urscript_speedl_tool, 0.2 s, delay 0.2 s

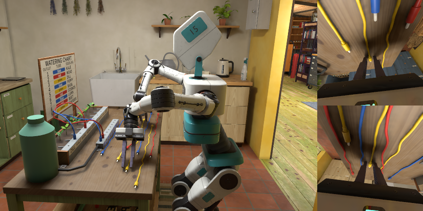R -95 551 1618, 3 76 64, -100 0 5, 24. L -131 550 986, -3 76 -65, 100 0 -5, 24. Base. Camera 570, 0 27 96, 100 -1 0

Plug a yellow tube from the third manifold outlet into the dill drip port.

speedl(in_tool([0.004, 0.000, 0.000, 0.00, 0.00, 0.00]), a=5) # right
rq_move(255) # right
speedl(in_tool([0.000, 0.002, 0.003, 0.00, 0.00, 0.00]), a=5) # left
rq_move(255) # left
set_base([0.000, 0.000, 0.00])
